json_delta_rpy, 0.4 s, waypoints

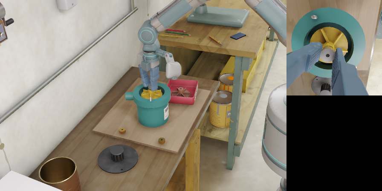R 611 154 182, -1 -1 -100, -98 21 1, 24. Base. Camera -58 1294 1017, 45 -70 -55, -86 -50 -6

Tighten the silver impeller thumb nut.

{"arm": {"position": {"x": 6.8, "y": 8.4, "z": -0.6}, "rotation": {"roll": -0.1, "pitch": -0.5, "yaw": -53.2}, "grip": 0.00}}
